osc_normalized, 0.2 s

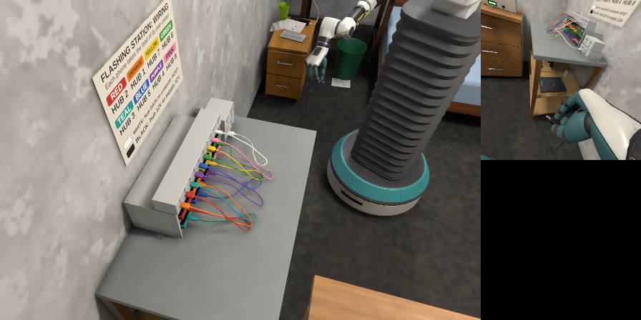R 360 -310 820, 4 30 -95, 99 -12 0, 5, tips 17 32 125, 22 54 125, 4 50 122, -10 40 66, -21 39 59. Base. Camera 1526 319 1768, -47 -45 -76, -69 72 0

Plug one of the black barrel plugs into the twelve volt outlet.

[0.203, -0.001, 0.183, 0.003, -0.051, -0.101, 1.00, 0.000, 0.000, 0.000, 0.000, 0.000, 0.000, 0.000, 0.000, 0.000, 0.000, 0.000, 0.000, 0.000, 0.000, 0.000, 0.000, 0.000, 0.000]
